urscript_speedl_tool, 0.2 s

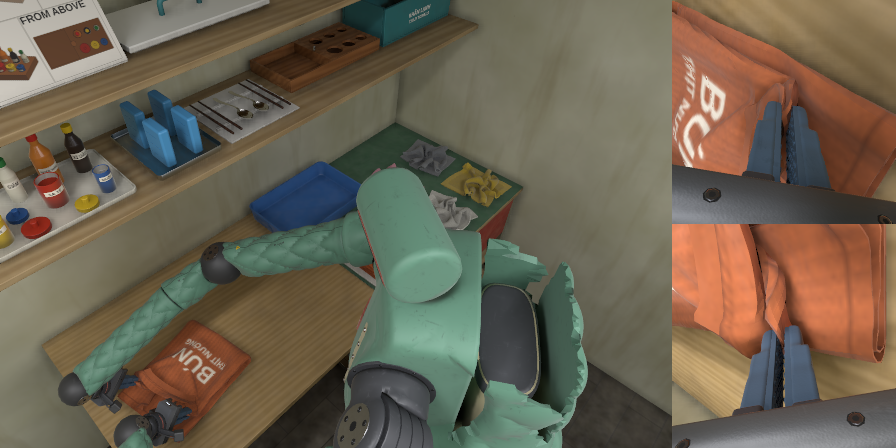R -615 1398 726, 33 79 52, -43 61 -66, 4. L -431 1397 624, 36 74 57, -39 68 -62, 6. Base. Camera 1440, 0 71 71, 100 0 0

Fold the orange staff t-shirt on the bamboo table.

speedl(in_tool([0.000, 0.000, 0.000, 0.00, 0.00, 0.00]), a=5) # right
rq_move(255) # right
speedl(in_tool([0.000, 0.000, 0.000, 0.00, 0.00, 0.00]), a=5) # left
rq_move(245) # left
set_base([0.000, 0.000, 0.00])
